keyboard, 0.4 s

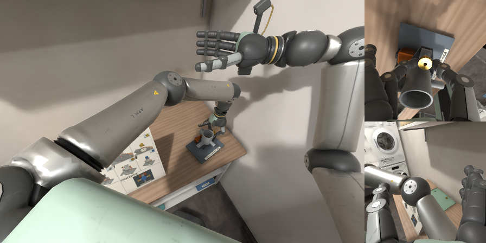R 50 137 345, -99 7 9, 9 2 100, 126, tips 0 -75 145, 23 74 147, 0 74 147, -23 74 147. L 191 628 459, 0 100 0, 76 0 -65, 20, tips 0 20 145, 23 -87 141, 0 -18 147, -23 -94 137. Base. Camera 740, 0 76 65, 100 0 0

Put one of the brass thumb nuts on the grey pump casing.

L> d1 f13 x15
